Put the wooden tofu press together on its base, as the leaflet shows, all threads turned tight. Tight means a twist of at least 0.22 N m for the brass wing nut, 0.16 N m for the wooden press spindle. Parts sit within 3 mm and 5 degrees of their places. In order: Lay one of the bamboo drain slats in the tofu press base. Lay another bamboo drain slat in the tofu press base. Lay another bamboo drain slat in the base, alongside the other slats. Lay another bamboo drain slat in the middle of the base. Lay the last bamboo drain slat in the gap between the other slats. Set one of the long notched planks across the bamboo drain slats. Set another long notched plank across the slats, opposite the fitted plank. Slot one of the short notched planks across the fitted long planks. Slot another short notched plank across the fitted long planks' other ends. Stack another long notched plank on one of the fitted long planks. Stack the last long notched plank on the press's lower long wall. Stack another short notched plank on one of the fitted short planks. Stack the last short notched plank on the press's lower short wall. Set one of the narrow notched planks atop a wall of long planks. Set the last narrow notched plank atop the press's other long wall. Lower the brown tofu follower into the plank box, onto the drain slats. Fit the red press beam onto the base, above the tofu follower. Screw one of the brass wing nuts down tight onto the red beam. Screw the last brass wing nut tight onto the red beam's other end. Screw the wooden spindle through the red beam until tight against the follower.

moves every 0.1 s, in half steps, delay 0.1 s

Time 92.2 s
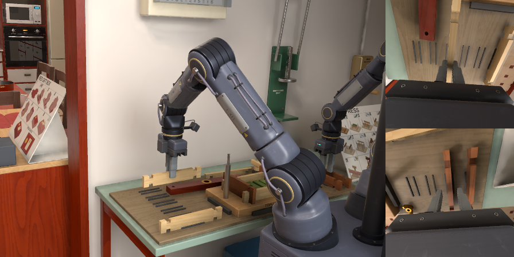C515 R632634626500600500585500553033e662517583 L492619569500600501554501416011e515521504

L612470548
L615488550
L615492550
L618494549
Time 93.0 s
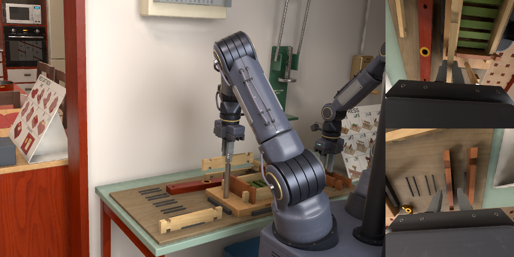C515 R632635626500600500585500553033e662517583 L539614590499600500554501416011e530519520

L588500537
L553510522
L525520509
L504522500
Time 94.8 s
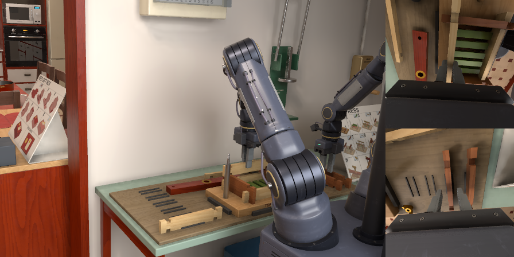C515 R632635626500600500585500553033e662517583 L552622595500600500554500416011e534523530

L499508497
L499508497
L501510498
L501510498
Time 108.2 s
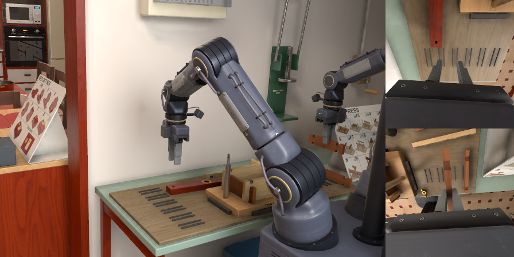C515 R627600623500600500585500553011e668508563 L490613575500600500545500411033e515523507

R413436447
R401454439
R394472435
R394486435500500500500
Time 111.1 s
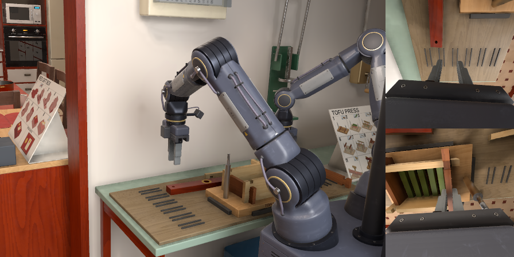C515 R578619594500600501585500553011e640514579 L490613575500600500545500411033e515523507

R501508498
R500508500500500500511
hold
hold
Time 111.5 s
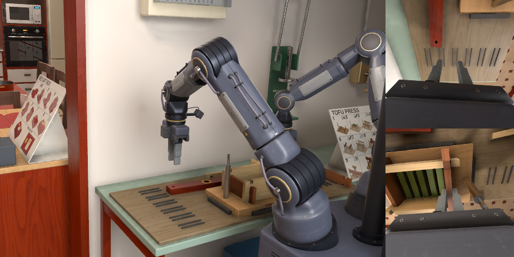C515 R578620594500600500585500553019e639514580 L490613575500600500545500411033e515523507

hold
hold
hold
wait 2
R501480498
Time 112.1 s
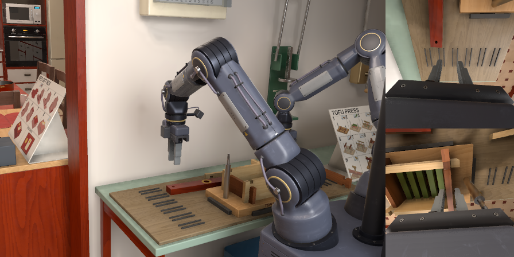C515 R578621594500600501585500553022e639514579 L490613575500600500545500411033e515523507

R501458498
R500424500
R503404499
R510392504
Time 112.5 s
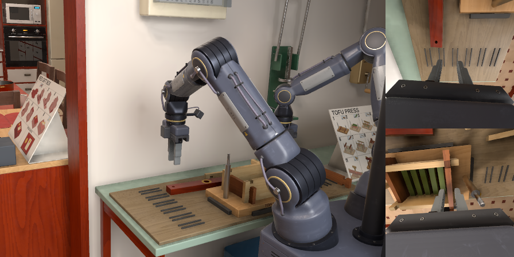C515 R578607595499600501585500553022e645511575 L490613575500600500545500411033e515523507

R524400511503500499503
R553436529504500500500
R579482543505500503504
R597518557507500504500
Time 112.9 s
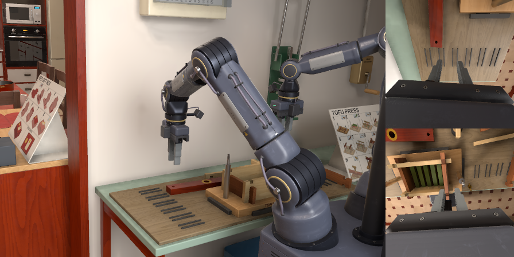C515 R588594600498600503585500553022e656508568 L490613575500600500545500411033e515523507

R603536558508500505505
R604544559508500505500
R603546558508500505500
R603546558508500505500
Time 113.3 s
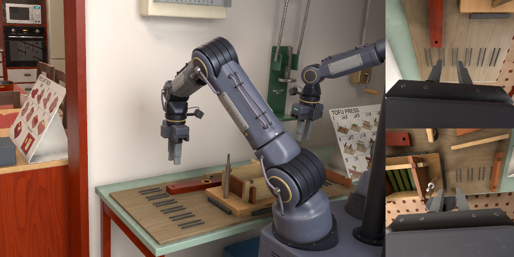C515 R609602613494599509585500553027e666508563 L490613575500600500545500411033e515523507

R604544557508500503504
R603542558508502503500
R601544557508500505500
R596552554508500505500
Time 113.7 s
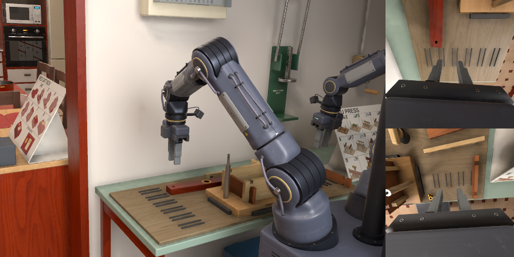C515 R627610623492599513585500553031e669508563 L490613575500600500545500411033e515523507

R586558548508500503500
R559574533506500502500
R533586519
R511576505
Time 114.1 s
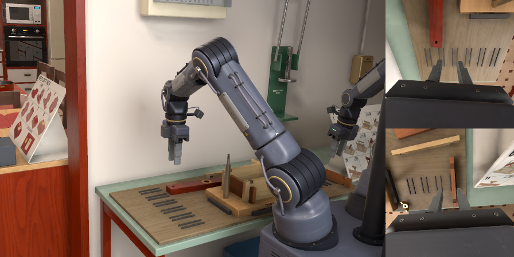C515 R642624632489598517585500553031e669512572 L490613575500600500545500411033e515523507

R501550498
R500524496
R499506497
hold
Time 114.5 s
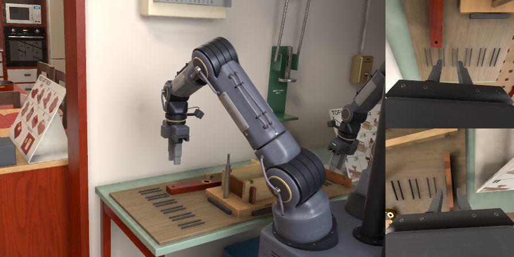C515 R643634633489598518585500553031e668515577 L490613575500600500545500411033e515523507

hold
R501510498e505508510
R501522498
R499528497
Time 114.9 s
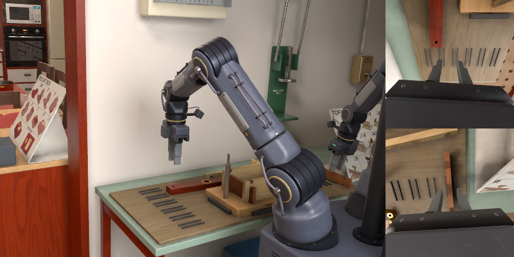C515 R643636633489598518585500553031e668516579 L490613575500600500545500411033e515523507

R499524497
R499516497
hold
hold
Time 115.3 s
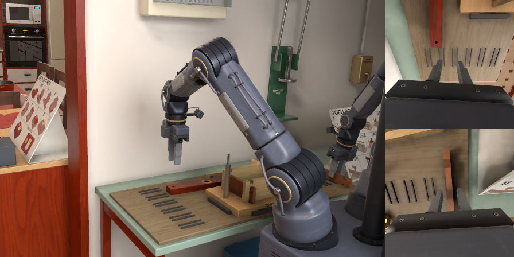C515 R643640632489598518585500553031e667517582 L490613575500600500545500411033e515523507

R501498498500500500469
hold
hold
hold
hold
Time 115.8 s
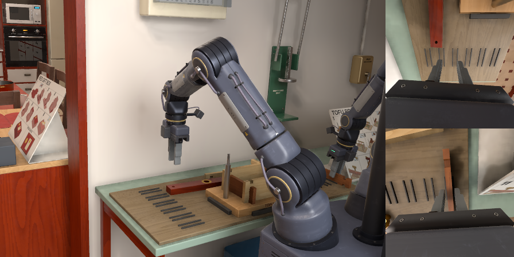C515 R643640632489598518585500553011e667517582 L490613575500600500545500411033e515523507

hold
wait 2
R501478498
R501452498
R501416498
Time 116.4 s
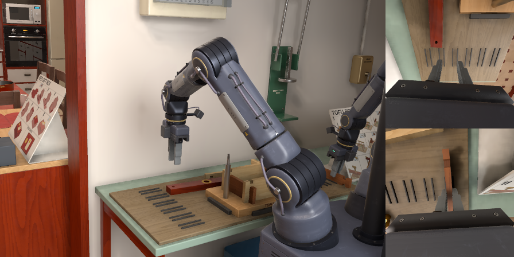C515 R643637633489598518585500553011e668515578 L490613575500600500545500411033e515523507

R499394497
R495378497
R489378491
R475378484
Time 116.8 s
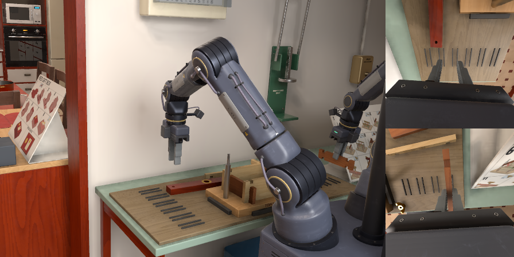C515 R643616632489598518585499553011e672509562 L490613575500600500545500411033e515523507

R456386472
R433406457
R412428444
R399458436
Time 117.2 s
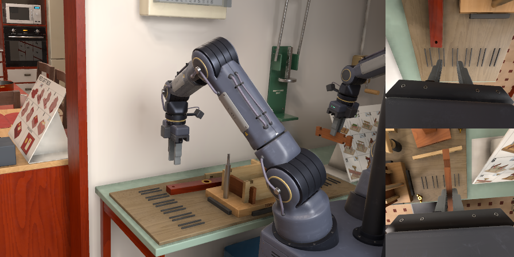C515 R632594626489598518585499553011e674507551 L490613575500600500545500411033e515523507

R389478432
R386492430
R384498429
R389500429
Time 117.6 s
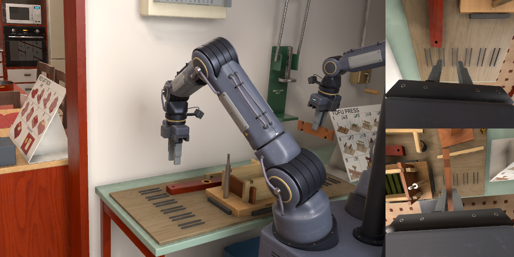C515 R609590612490598518585499553011e672507555 L490613575500600500545500411033e515523507

R385500427
R385500427
R384500429
R386498430
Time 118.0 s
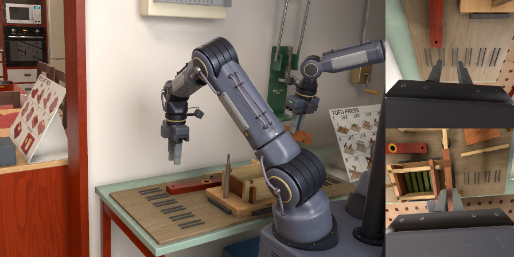C515 R585590597490598518585499553011e660508565 L490613575500600500545500411033e515523507

R387500428
R387502428
R390508430
R399526436
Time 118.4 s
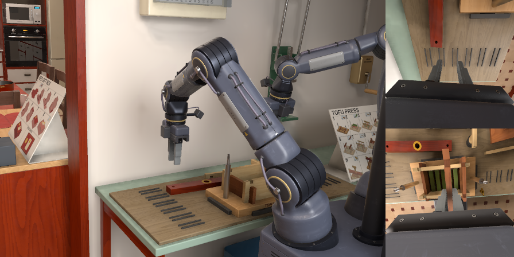C515 R559591581490598518585499553011e640510571 L490613575500600500545500411033e515523507

R412548444e400528515
R439572461
R463584476
R487572491
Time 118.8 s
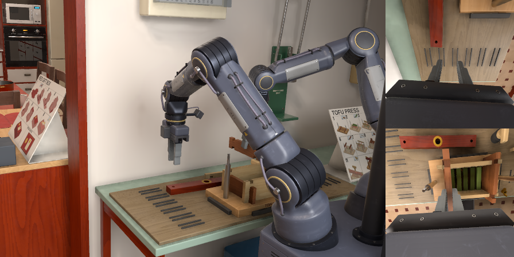C515 R545602573490598518585499553011e622516574 L489613575500600500545500411033e515523507

R498550496
R503528499
R504518500
R503508502 L503498499
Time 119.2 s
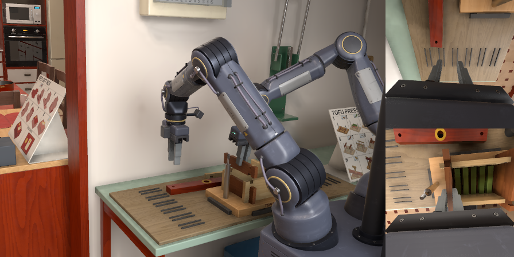C515 R544612572489598518585500553011e618517574 L490613575500600500545500411033e515523507

hold
hold
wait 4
R506498499
hold
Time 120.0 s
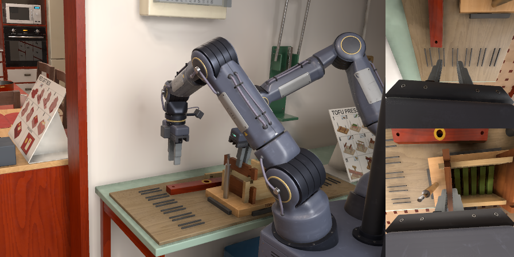C515 R544613572489598518585500553011e618517574 L490613575500600500545500411033e515523507

hold
hold
R500502500
R502504501
R502508501
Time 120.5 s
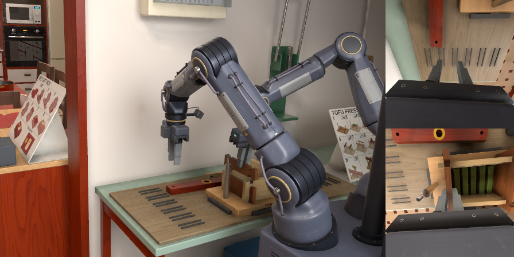C515 R544613573489598518585500553011e618518574 L490613575500600500545500411033e515523507

R503508499
R503510499
R501508498499500502500
R501510498
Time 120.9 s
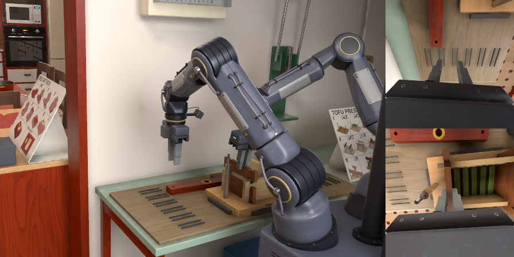C515 R544615573489598518585500553011e617518575 L490613575500600500545500411033e515523507

R503510499
R503510499
R503508499
R503510499
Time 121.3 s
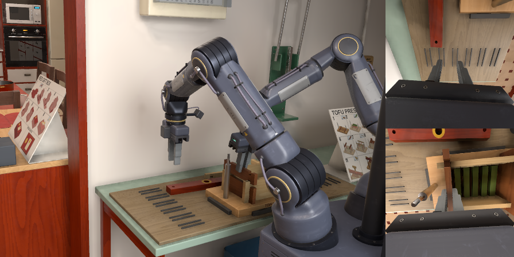C515 R544617573489598517585500553011e616519575 L490613575500600500545500411033e515523507

R503510499
R503508499500500500511
hold
hold
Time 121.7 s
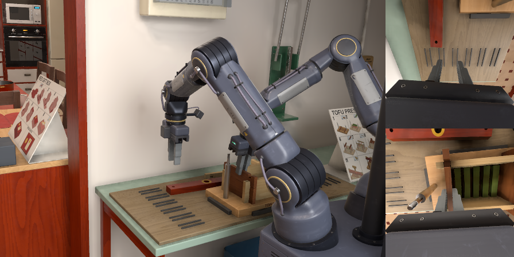C515 R544619573489598517585500553011e616519575 L490613575500600500545500411033e515523507

hold
hold
hold
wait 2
R503480499
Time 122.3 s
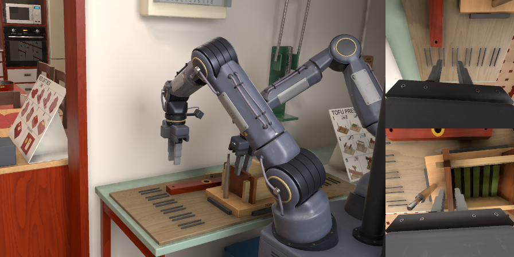C515 R544619573489598517585500553022e616519575 L490613575500600500545500411033e515523507

R503458499 L503498502
R508440505500496500500 L513502513
R518440516500488500500 L527508529
R540462542498474499500 L548518554
